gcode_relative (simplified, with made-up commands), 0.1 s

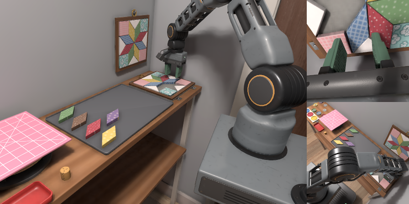R 444 -331 54, -1 1 -100, 99 -15 -1, 45. Camera 140 590 409, 34 -81 -47, -90 -43 7

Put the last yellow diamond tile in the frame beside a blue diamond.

G91 G1 X0.0 Y0.0 Z1.9
